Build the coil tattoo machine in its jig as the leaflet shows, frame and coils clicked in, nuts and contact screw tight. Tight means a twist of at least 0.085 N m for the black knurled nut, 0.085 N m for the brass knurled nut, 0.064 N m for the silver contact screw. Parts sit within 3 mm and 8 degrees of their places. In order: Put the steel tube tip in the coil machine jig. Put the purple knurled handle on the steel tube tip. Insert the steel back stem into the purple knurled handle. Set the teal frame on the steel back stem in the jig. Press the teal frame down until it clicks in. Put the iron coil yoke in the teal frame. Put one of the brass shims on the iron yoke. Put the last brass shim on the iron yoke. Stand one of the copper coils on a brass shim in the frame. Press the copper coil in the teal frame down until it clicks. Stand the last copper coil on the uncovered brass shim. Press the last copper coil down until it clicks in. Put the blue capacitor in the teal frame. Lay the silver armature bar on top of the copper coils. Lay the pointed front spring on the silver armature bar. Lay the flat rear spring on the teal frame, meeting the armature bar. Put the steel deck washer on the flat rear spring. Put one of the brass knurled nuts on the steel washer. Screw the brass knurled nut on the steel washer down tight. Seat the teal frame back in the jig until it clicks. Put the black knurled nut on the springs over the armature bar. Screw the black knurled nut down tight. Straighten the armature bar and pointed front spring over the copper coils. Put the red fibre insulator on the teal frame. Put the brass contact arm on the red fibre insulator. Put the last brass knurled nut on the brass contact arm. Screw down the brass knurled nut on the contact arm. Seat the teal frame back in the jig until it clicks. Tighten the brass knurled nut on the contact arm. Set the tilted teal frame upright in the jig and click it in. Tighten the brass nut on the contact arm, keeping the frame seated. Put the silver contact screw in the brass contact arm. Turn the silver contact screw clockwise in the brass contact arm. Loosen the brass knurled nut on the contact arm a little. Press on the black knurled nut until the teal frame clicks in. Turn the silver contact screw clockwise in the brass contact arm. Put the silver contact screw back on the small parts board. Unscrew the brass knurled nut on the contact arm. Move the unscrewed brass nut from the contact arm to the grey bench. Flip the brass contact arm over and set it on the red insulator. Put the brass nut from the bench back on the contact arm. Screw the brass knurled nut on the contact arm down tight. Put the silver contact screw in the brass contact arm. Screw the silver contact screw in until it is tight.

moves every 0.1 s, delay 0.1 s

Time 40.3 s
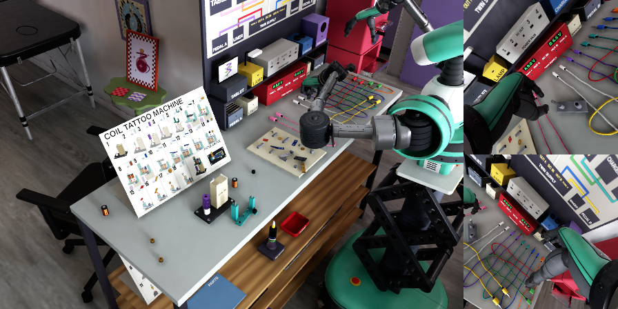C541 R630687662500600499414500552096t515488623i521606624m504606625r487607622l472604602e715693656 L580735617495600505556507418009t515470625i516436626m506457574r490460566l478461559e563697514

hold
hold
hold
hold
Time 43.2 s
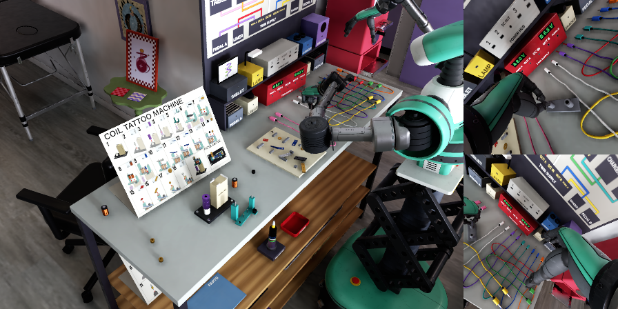C541 R629687662500600499414500552096t515488623i521606624m504606625r487607622l472604602e715694657 L581746618496600506556507417000t515463624i516445625m506457566r490459558l479459553e564702516

L500476500t502489496i502511496m500499498r499499498l500499499
L500472500
L501477500
L500487500m500499499r500498499l500500499
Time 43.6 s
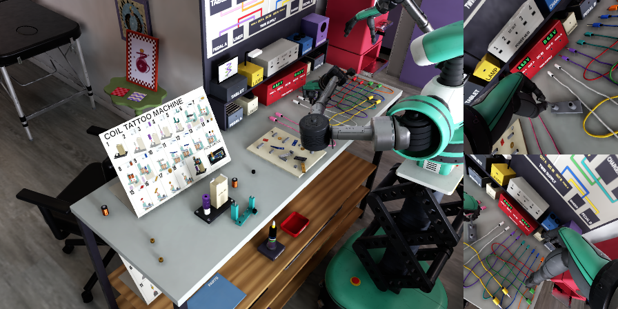C541 R629687662500600499414500552096t515488623i521606624m504606625r487607622l472604602e715694657 L581739618496600506556507417000t515463624i516445625m506456564r490458556l478458552e563700516

hold
L500499500
Le500496501
hold
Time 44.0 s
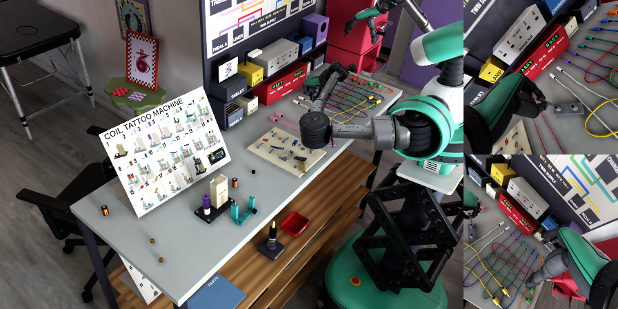C541 R629687662500600499414500552096t515488623i521606624m504606625r487607622l472604602e715694657 L581735618496600506556507417000t515463624i516445625m506455563r490457556l478458551e563699516

hold
L492497492
L483493484
L474489475
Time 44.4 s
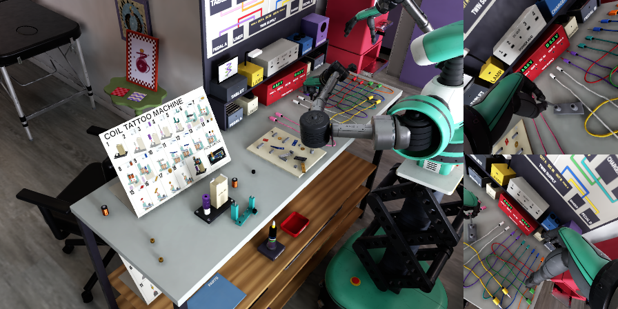C541 R630687662500600499414500552096t515488623i521606624m504606625r487607622l472604602e715693657 L580735617496600506556507417000t515463624i516445625m506455563r490457556l478458551e563697515

L469487470499500500500
L465486466
L464484465e499489459
L464484464500500501500e501489457
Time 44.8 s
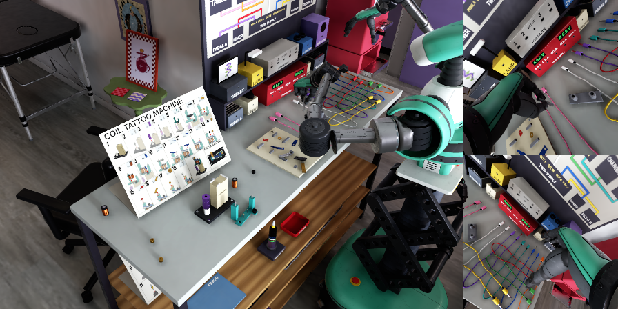C541 R629687662500600499414500552096t515488623i521606624m504606625r487607622l472604602e715693657 L568730606496600505556506417000t515463624i516445625m506455563r490457556l478458551e561696502

L463483464e504490460
L463485464499500500500e505493463
L463484464499500500500e507492466
L463485464e508493469
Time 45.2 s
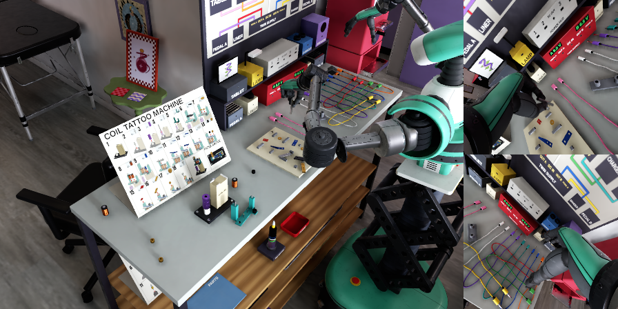C541 R629687662500600499414500552096t515488623i521606624m504606625r487607622l472604602e715694657 L552723590495600505556507417000t515463624i516445625m506455563r490457556l478458551e563691482

L463483465
L463484464
L463484464499500500500
L463484464
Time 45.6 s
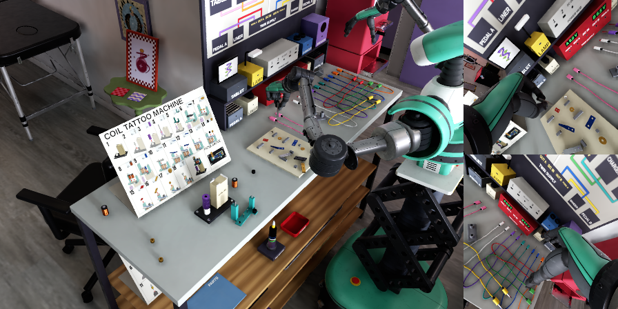C541 R629687662500600499414500552096t515488623i521606624m504606625r487607622l472604602e715694657 L539718578495600504556506417000t515463624i516445625m506455563r490457556l478458551e566689473

L464485466
L468486469
L474489474499500501500
L484493484
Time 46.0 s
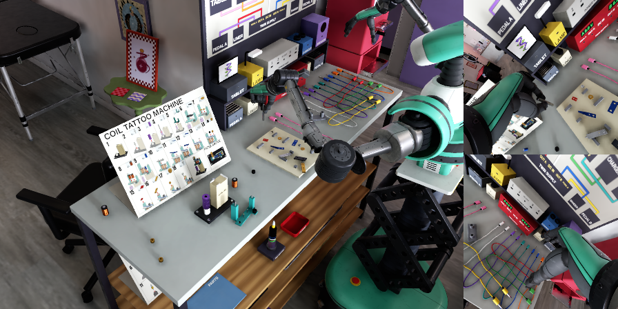C541 R629687662500600499414500552096t515488623i521606624m504606625r487607622l472604602e715694657 L523711562495600503556506417000t515463624i516445625m506455563r490457556l478458551e569688465

L494497494
hold
hold
hold
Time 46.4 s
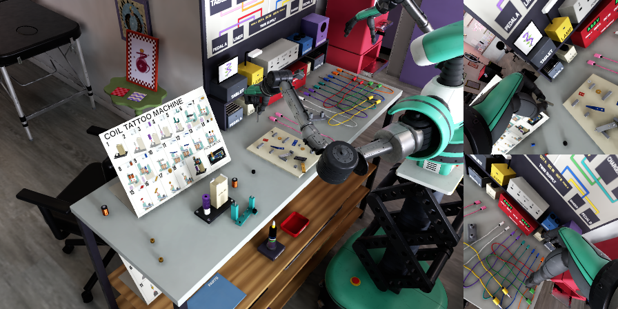C541 R629687662500600499414500552096t515488623i521606624m504606625r487607622l472604602e715694657 L520710560494600503556505417000t515463624i516445625m506455563r490457556l478458551e570687465

B500501500
B499506500
B497513500
L499500498501500500500 B495520499
B494527499
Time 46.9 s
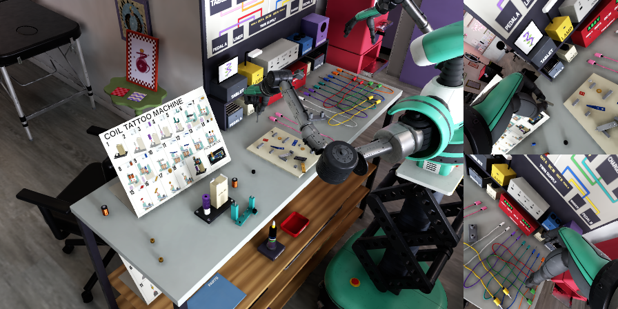C541 R628688660500600499414500552096t515488623i521606624m504606625r487607622l472604602e713694653 L519710558494600502556505417000t515463624i516445625m506455563r490457556l478458551e567687461

L499500497 B493534499
B492540499
B491544499
B490548499
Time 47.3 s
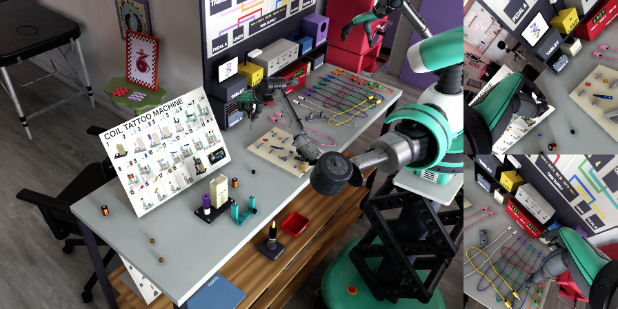C541 R621687647500600499415500552096t515488623i521606624m504606625r487607622l472604602e705694639 L512710545494600503555506417000t515463624i516445625m506455563r490457556l478458551e560687447

B489552499
B488555498
B488557498
B488558499
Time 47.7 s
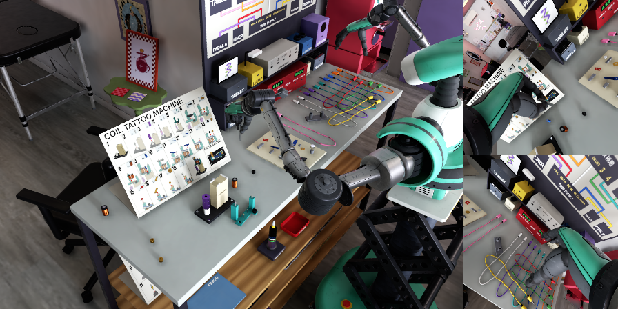C541 R612687628500600499415500552096t515488623i521606624m504606625r487607622l472604602e695694619 L501710527494600503555506417000t515463624i516445625m506455563r490457556l478458551e549687428

B488558499
B488556499
B489554498
B490551499
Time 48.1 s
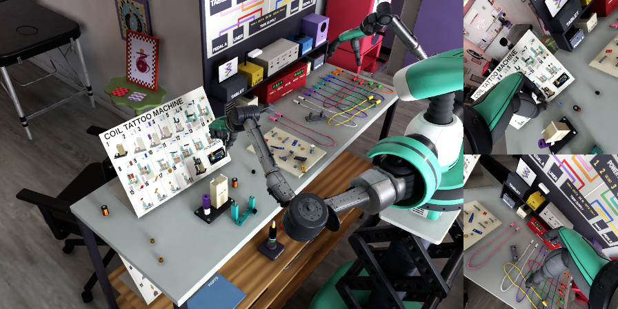C541 R601687610500600499415500553096t515488623i521606624m504606625r487607622l472604602e687694604 L491710509494600504555506417000t515463624i516445625m506455563r490457556l478458551e540687413

Lt503490497 B490547499
B491543499
B492538499
B493531499
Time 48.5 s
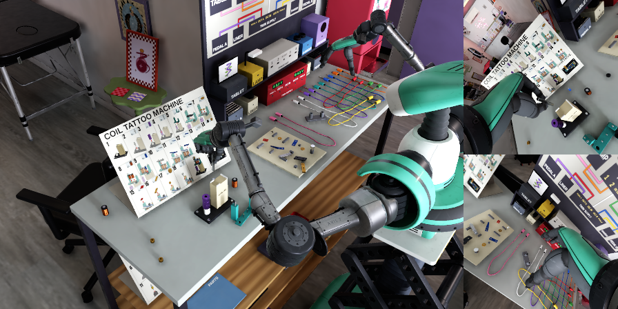C541 R592687593500600499415500553096t515488623i521606624m504606625r487607622l472604602e678694586 L482710492494600504555506416000t517463624i516445625m506455563r490457556l478458551e530688396

B495524499
B497518499
B498511500
hold
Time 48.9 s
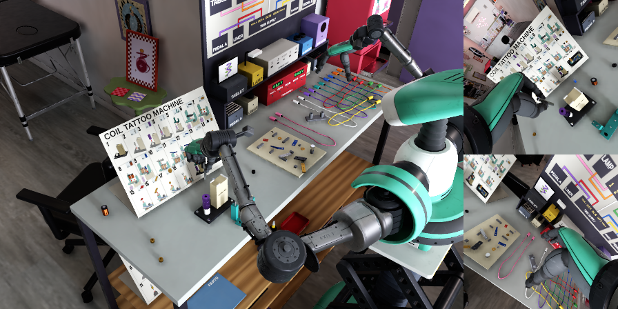C541 R587687583500600499415500553096t515488623i521606624m504606625r487607622l472604602e672694577 L476710483494600504554506416000t517463624i516445625m506455563r490457556l478458551e524687387

Lt500489497
hold
hold
hold
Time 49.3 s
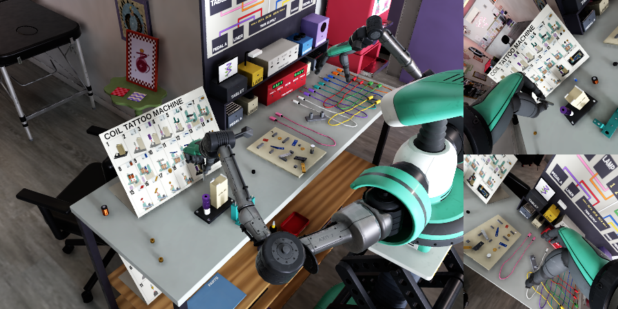C541 R587687583500600499415500553096t515488623i521606624m504606625r487607622l472604602e672694576 L476710482494600503554506416000t517463624i516445625m506455563r490457556l478458551e524687386

hold
hold
hold
L501507500
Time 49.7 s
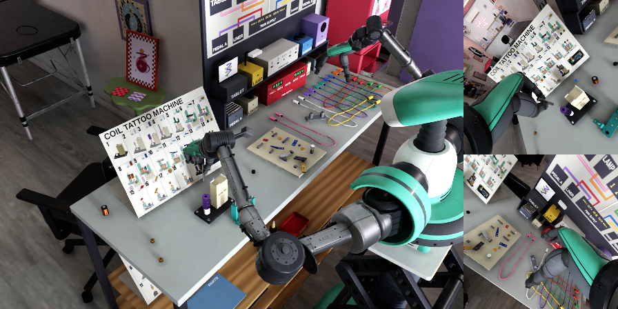C541 R587687583500600499415500553096t515488623i521606624m504606625r487607622l472604602e672694576 L476710482494600504554506416000t516463624i516445625m506455563r490457556l478458551e524687386

L501517500499499500500
L501525499
L501528499499499499500
L501526499
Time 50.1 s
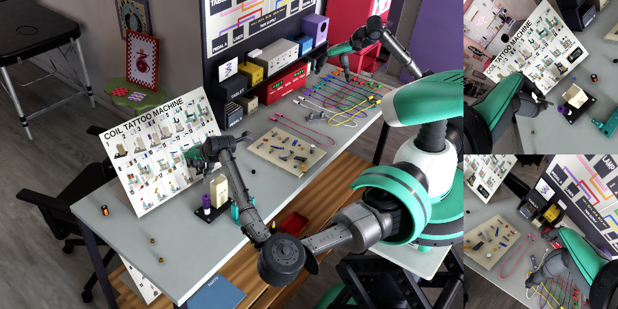C541 R587687583500600499415500553096t515488623i521606624m504606625r487607622l472604602e672694576 L476717482494600502555505417000t516463624i516445625m506455563r490457556l478458551e525689385

L502522500
L501513500
hold
hold
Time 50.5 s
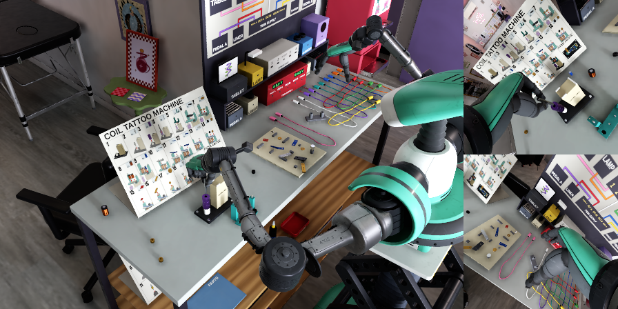C541 R587687583500600499415500553096t515488623i521606624m504606625r487607622l472604602e672694576 L477725482495600502555504417000t516463624i516445625m506455563r490457556l478458551e525690384

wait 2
L500500499499499500500
L500501499499499501500
L500502500
L500503500
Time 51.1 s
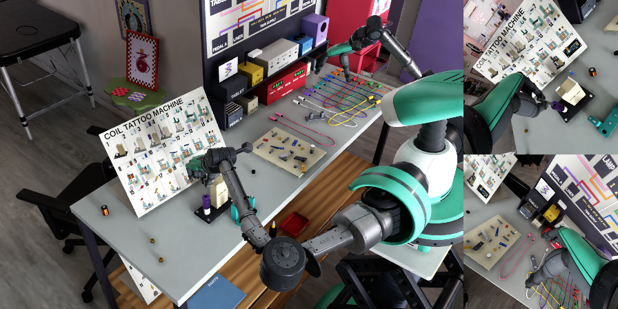C541 R587687583500600499415500553096t515488623i521606624m504606625r487607622l472604602e672694576 L477725482494600501556504417000t516463624i516445625m506455563r490457556l478458551e525690384

hold
hold
hold
Lt500489496
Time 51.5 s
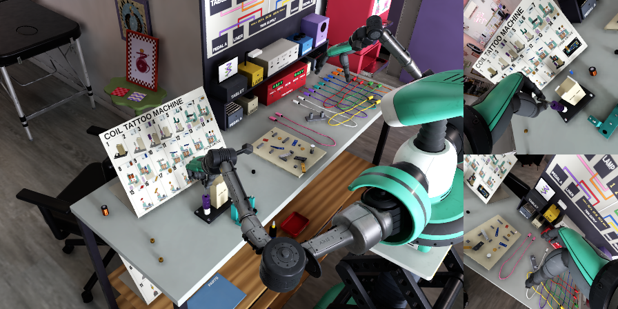C541 R587687583500600499415500553096t515488623i521606624m504606625r487607622l472604602e672694576 L477726482494600501556504417000t516463624i516445625m506455563r490457556l478458551e525690384

hold
L500500499
L500502499499500500500
L501503500
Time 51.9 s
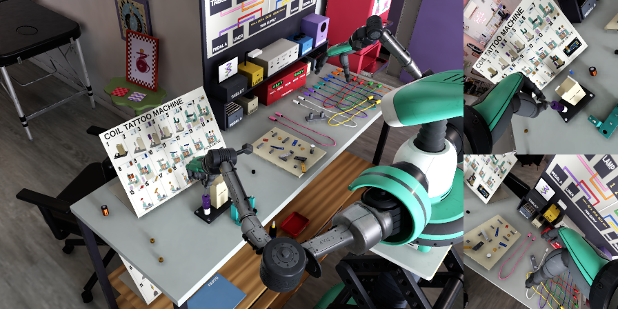C541 R587687583500600499415500553096t515488623i521606624m504606625r487607622l472604602e672694576 L476726481494600501556504417000t516463624i516445625m506455563r490457556l478458551e525690384

L501504500
L500504500500501500500
L500505500
L500505500
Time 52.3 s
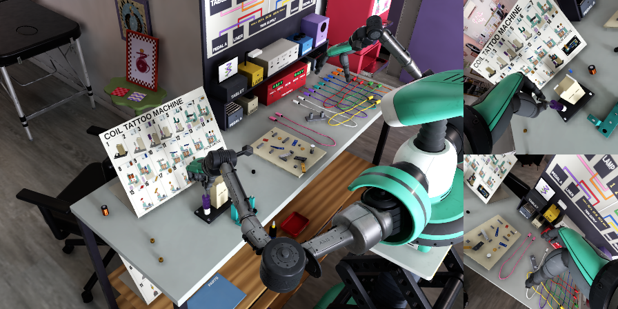C541 R587687583500600499415500553096t515488623i521606624m504606625r487607622l472604602e672694576 L477727482494600500556504417000t516463624i516445625m506455563r490457556l478458551e525690384

L500500500
L500499499
hold
hold
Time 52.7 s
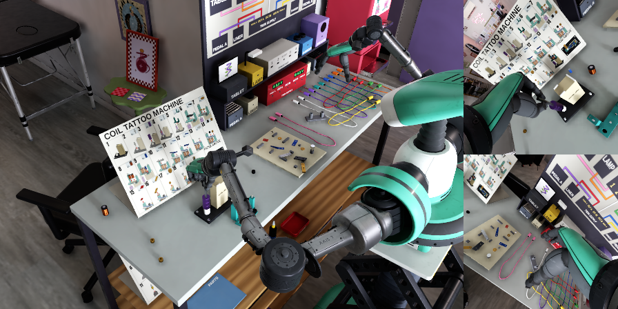C541 R587687583500600499415500553096t515488623i521606624m504606625r487607622l472604602e672694576 L477728482494600500555503417000t516462624i516445626m506455563r490457556l478458551e525691384

L500499500
L500499500
L500499500
L500497500
L500494499
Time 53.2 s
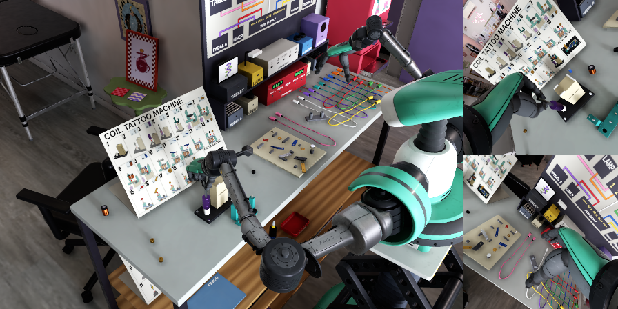C541 R587687583500600499415500553096t515488623i521606624m504606625r487607622l472604602e672694576 L477727481494600500555503417000t516462624i516445626m506455563r490457556l478458551e525690384

L500494500
hold
hold
hold
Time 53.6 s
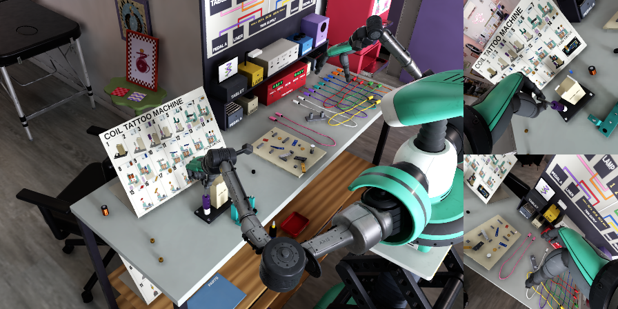C541 R587687583500600499415500553096t515488623i521606624m504606625r487607622l472604602e672694576 L477726482494600500555503417000t516462624i516445626m506455563r490457556l478458551e525690384

L501500499501500501500
L501500499503500502500
L501500499503500502500
L501499499503500502500
hold
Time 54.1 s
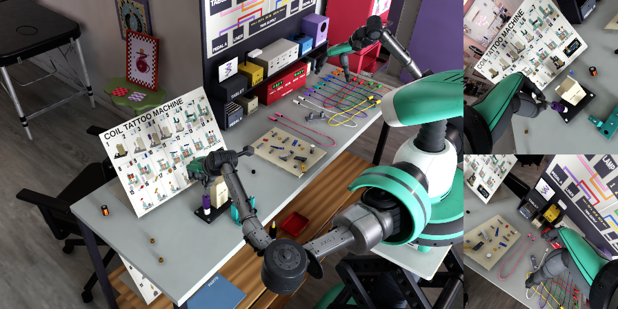C541 R587687583500600499415500553096t515488623i521606624m504606625r487607622l472604602e672694576 L477726481492600503555507417000t516462624i516445626m506455563r490457556l478458551e526690383

L500500499502500501500
L500502500501500501500
L500503500
hold
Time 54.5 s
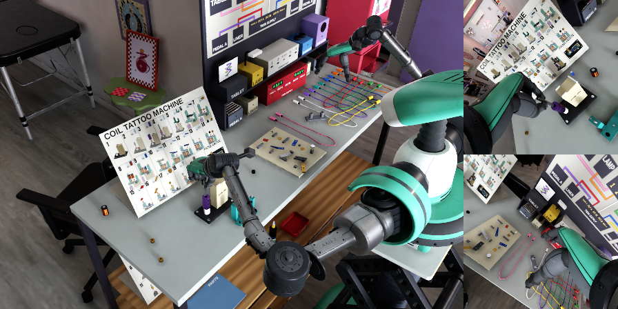C541 R587687583500600499415500553096t515488623i521606624m504606625r487607622l472604602e672694576 L477726481490599505555510417000t516462624i516445626m506455563r490457556l478458551e527690381

hold
L500500500
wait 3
L501500500501500501500
L501500500501500502500
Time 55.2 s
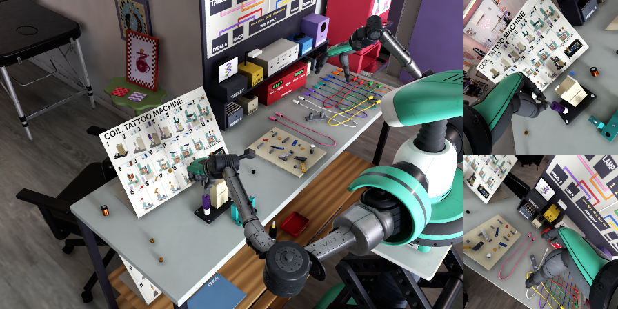C541 R587687583500600499415500553096t515488623i521606624m504606625r487607622l472604602e672694576 L477727481490599505555510417000t516462624i516445626m506455563r490457556l478458551e527690381

L501501499
L500501499
L500502499501500500500t500490497i502512496
L500503500
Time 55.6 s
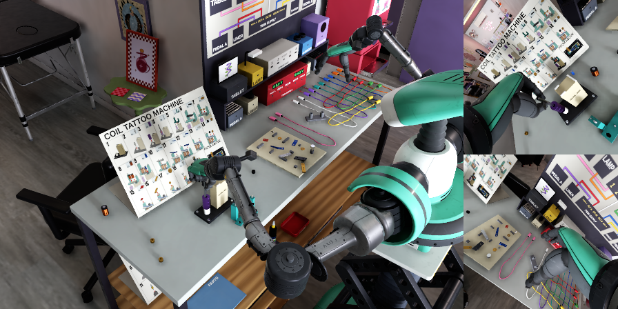C541 R587687583500600499415500553096t515488623i521606624m504606625r487607622l472604602e672694576 L477727481488599506555512417000t516462624i516445626m506455563r490457556l478458551e528690380

L500504500
L500506500
L500499500
hold
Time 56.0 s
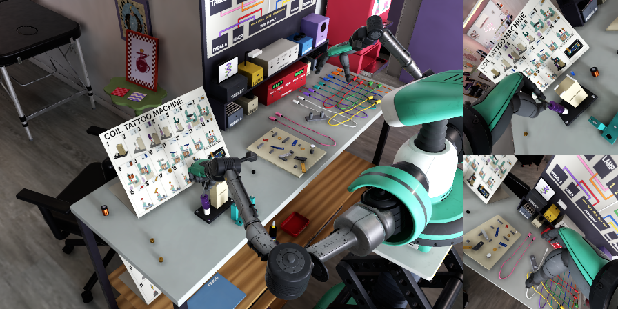C541 R587687583500600499415500553096t515488623i521606624m504606625r487607622l472604602e672694576 L477728481488599507555513417000t515463624i517445626m506455563r490457556l478458551e528690380

hold
hold
hold
hold
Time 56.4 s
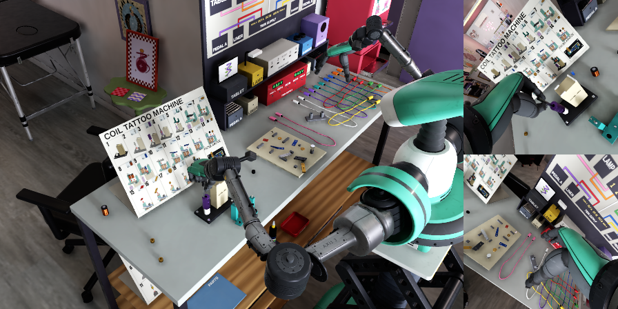C541 R587687583500600499415500553096t515488623i521606624m504606625r487607622l472604602e672694576 L477727481488599507555512417000t514463624i517445626m506455563r490457556l478458551e528690380

hold
Lt503489497
L500497500
L500494500
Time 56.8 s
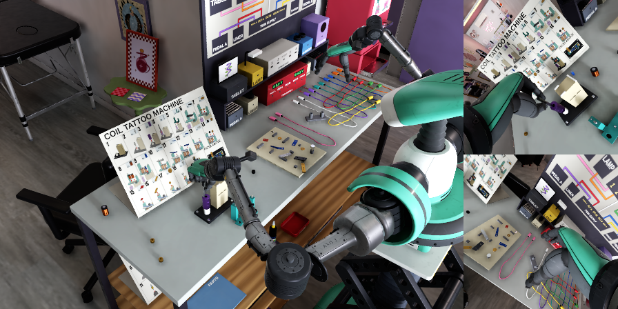C541 R587687583500600499415500553096t515488623i521606624m504606625r487607622l472604602e672694576 L477727481488599507555512417000t515463624i517445626m506455563r490457556l478458551e528690380

hold
hold
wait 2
L500502499499500500500
L500504500
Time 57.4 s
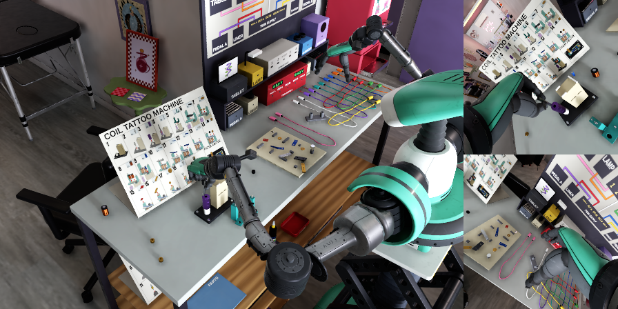C541 R587687583500600499415500553096t515488623i521606624m504606625r487607622l472604602e672694576 L477726481488599507555512417000t515463624i517445626m506455563r490457556l478458551e528690380

L500504500
L500503500
L500503499
L500504500
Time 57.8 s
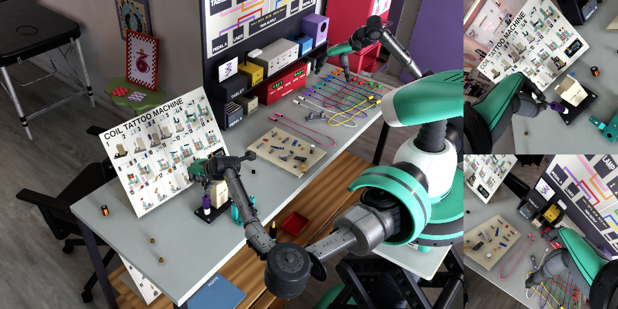C541 R587687583500600499415500553096t515488623i521606624m504606625r487607622l472604602e672694576 L477728481488599506555512417000t515463624i517445626m506455563r490457556l478458551e528690380

L500505500
L500507500
L500499499
hold
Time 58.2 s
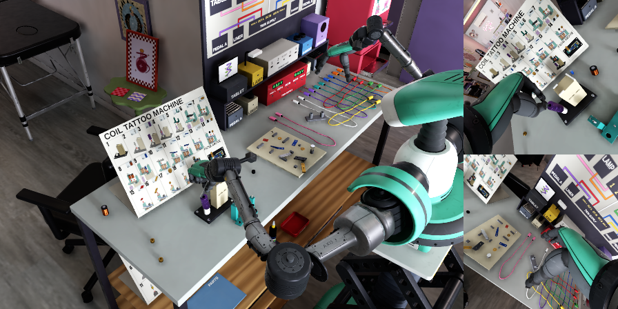C541 R587687583500600499415500553096t515488623i521606624m504606625r487607622l472604602e672694576 L477729481488599506555511417000t516463624i517445626m506455563r490457556l478458551e528690380

hold
hold
hold
hold
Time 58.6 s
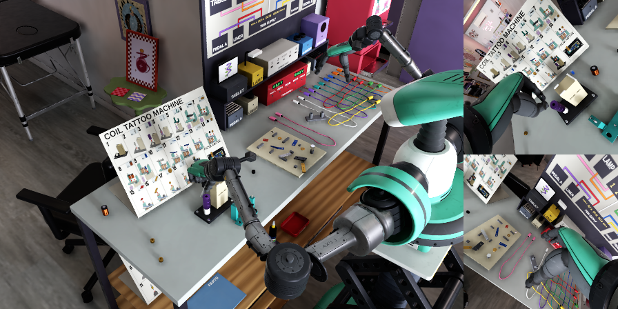C541 R587687583500600499415500553096t515488623i521606624m504606625r487607622l472604602e672694576 L477728481488599506555512417000t516463625i517445626m506455563r490457556l478458551e528690380

hold
L500497500
L500494500
L500494500
hold
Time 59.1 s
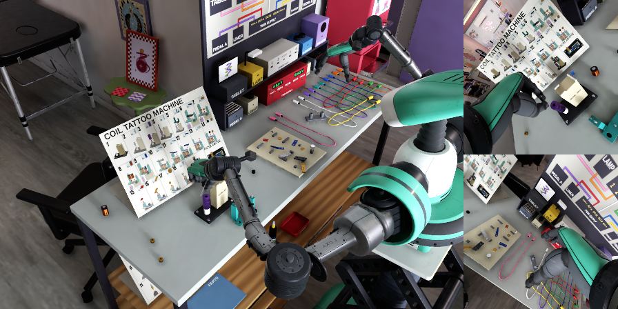C541 R587687583500600499415500553096t515488623i521606624m504606625r487607622l472604602e672694576 L476727481488599506555512417000t516463625i517445626m506455563r490457556l478458551e528690380

hold
hold
L500500500500500499500
L500500500501500497500
L499499500501500496500
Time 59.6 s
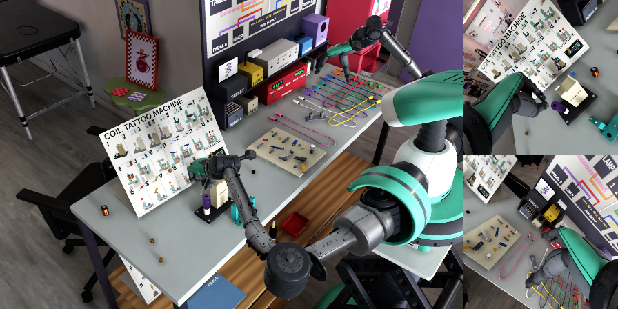C541 R587687583500600499415500553096t515488623i521606624m504606625r487607622l472604602e672694576 L477727481489599506555511417000t516463625i517445626m506455563r490457556l478458551e528690380

L499499500501500496500
L500499500501500496500
L500500500501500496500
L499500500501501496500
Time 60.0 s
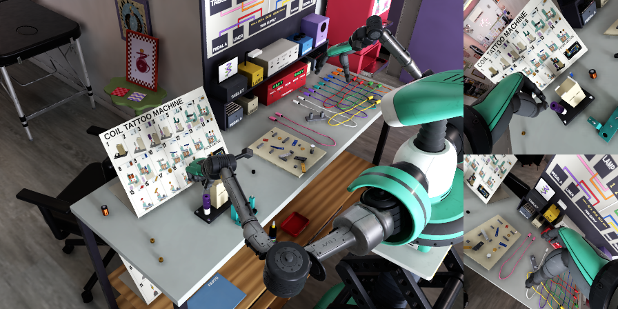C541 R587687583500600499415500553096t515488623i521606624m504606625r487607622l472604602e672694576 L477726481495600508556509418000t516463625i517445626m506455563r490457556l478458551e527690381

L500500500501501496500
L500499500501500496500
L499499500501500496500
L499500500501500496500
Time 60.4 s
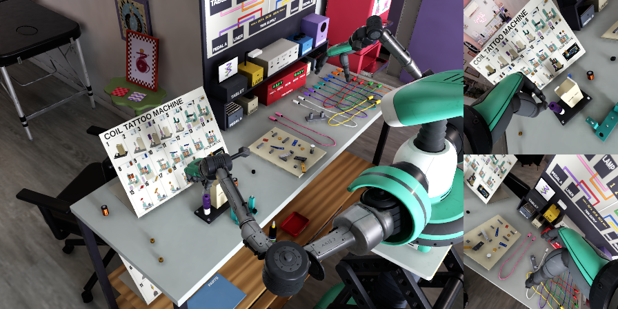C541 R587687583500600499415500553096t515488623i521606624m504606625r487607622l472604602e672694576 L477726481502600509556507417000t516463625i517445626m506455563r490457556l478458551e527691382

L499500499501500496500
L500500499501500496500
L500499500501500496500t502489496i501511496
L500500500501500496500
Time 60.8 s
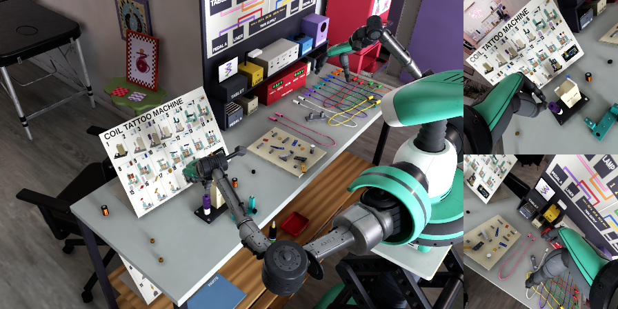C541 R587687583500600499415500553096t515488623i521606624m504606625r487607622l472604602e672694576 L477726481507599511556505417000t516463625i517445626m506455563r490457556l478458551e526691383

L499500500501500496500
L500500500501500496500
L500500500501500496500
L499500500501501496500
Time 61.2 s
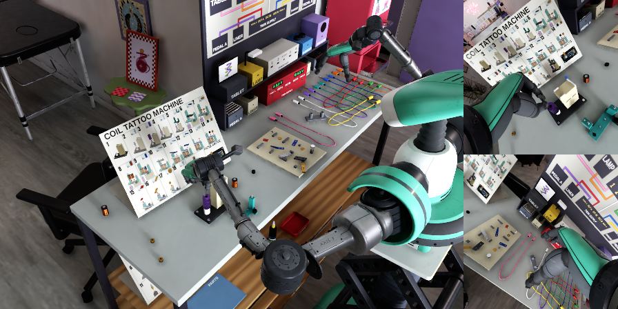C541 R587687583500600499415500553096t515488623i521606624m504606625r487607622l472604602e672694576 L477727481512599512556503417000t516463624i516445626m506455563r490457556l478458551e526691383

L499500500501501496500
L499499500501500496500
L500499500501500497500
L500499500501500498500
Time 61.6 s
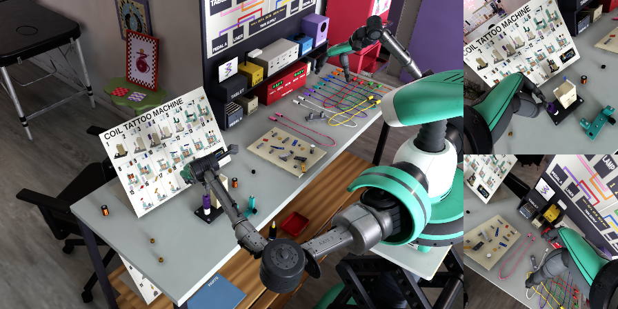C541 R587687583500600499415500553096t515488623i521606624m504606625r487607622l472604602e672694576 L476727481518598513556501417000t516463624i516445626m506455563r490457556l478458551e525691384

hold
L500500500500500499500
L500500500500500499500
L500500500500500498500
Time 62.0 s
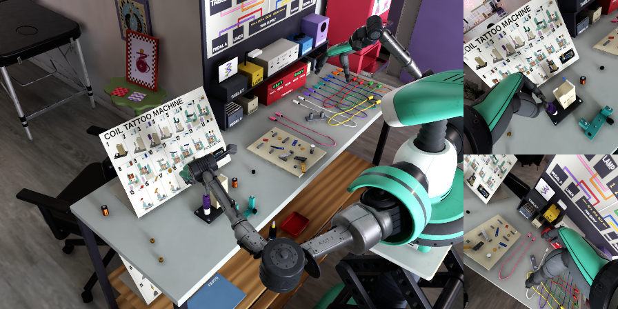C541 R587687583500600499415500553096t515488623i521606624m504606625r487607622l472604602e672694576 L476727482519597514556501417000t516463624i516445626m506455563r490457556l478458551e525692384

hold
L500500500500500499500
L500499500501500499500
hold
